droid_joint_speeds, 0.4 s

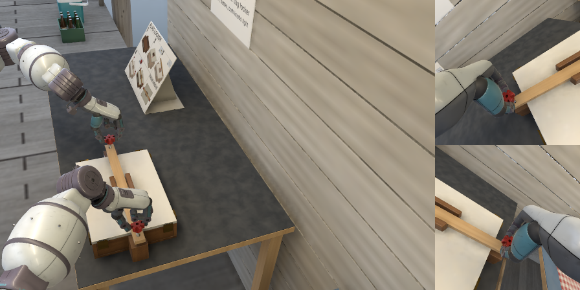R joints 143 68 -98 128 -116 72 -116, 685 -260 132, 7 0 -100, 100 1 7, 16, tips 23 33 153, 23 82 154, 9 56 79. L joints 138 56 -91 126 66 -81 72, 685 167 133, 0 0 -100, -100 -1 0, 17, tips 22 -32 153, 23 -82 154, 9 -56 79. Torso joints 285. Base. Camera 553 -1040 1050, 33 71 -62, 93 -37 7

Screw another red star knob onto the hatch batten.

[-0.01, 0.03, 0.00, -0.01, 0.00, -0.01, -0.03, 0.99, -0.003, -0.022, 0.009, -0.005, 0.024, 0.011, 0.000, 0.000, -0.004, 0.00, 0.00, 0.00, 0.00, 0.00, 0.00, 0.00, 0.98, 0.000, 0.000, 0.000, 0.000, 0.000, 0.000, 0.000, 0.000, 0.000, 0.000, 0.000, 0.000, 0.000]
